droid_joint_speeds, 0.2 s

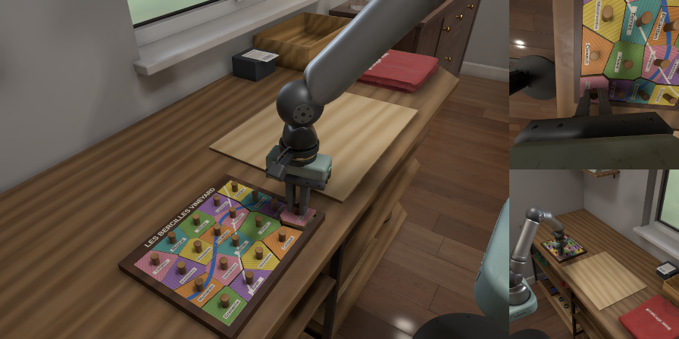R joints -17 30 16 108 -12 44 -63, 464 245 50, 0 0 -100, 97 23 0, 14. Torso joints 405. Camera 175 722 555, 51 -62 -60, -79 -61 -4

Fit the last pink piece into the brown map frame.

[0.00, 0.02, -0.01, 0.01, -0.01, -0.03, 0.00, 1.00, 0.000]
